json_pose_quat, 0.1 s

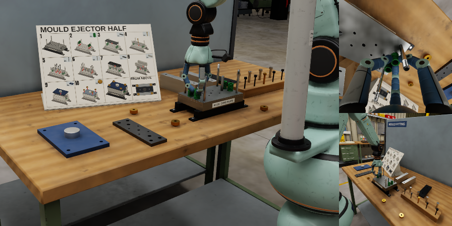R 385 89 994, -1 -1 -100, -4 100 -1, 16, tips 0 -16 146, 14 8 146, -14 8 146. Base. Camera -540 973 1380, 72 -60 -35, -63 -78 4
{"arm": {"position": [0.385, 0.089, 0.994], "rotation": [0.004, 0.021, -1.000, 0.003], "gripper": 0.016, "thumb": [0.000, -0.016, 0.146], "index": [0.014, 0.008, 0.146], "middle": [-0.014, 0.008, 0.146]}, "base": [0.000, 0.000, 0.000]}

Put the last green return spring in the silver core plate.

{"arm": {"position": [0.384, 0.087, 0.994], "gripper": 0.002, "thumb": [0.000, -0.005, 0.142], "index": [0.000, 0.001, 0.139], "middle": [-0.001, -0.001, 0.139]}}
